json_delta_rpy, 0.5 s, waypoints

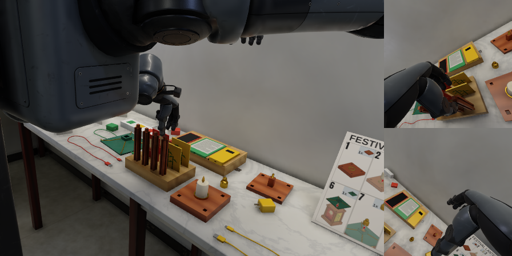R 552 -118 502, 0 0 -100, 100 0 0, 96, tips 17 -13 122, 29 106 123, 6 107 125, -18 107 121. L 449 39 211, 0 0 -100, -98 -17 0, 40, tips 17 -18 123, 26 -75 124, 6 -75 125, -13 -40 67. Base. Camera -208 -432 537, 81 47 -36, 53 -84 10

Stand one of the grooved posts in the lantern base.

{"right": {"position": {"x": 0.4, "y": -0.6, "z": 0.0}}, "left": {"position": {"x": 0.4, "y": 4.6, "z": -0.8}, "rotation": {"roll": -0.1, "pitch": 0.3, "yaw": 0.1}, "grip": 0.41, "thumb": {"thumb_x": 0.0, "thumb_y": -1.1, "thumb_z": 0.0}, "index": {"index_x": 0.0, "index_y": 1.1, "index_z": 0.0}, "middle": {"middle_x": 0.0, "middle_y": 1.5, "middle_z": 0.0}, "ring": {"ring_x": -0.1, "ring_y": 0.0, "ring_z": -0.3}}}
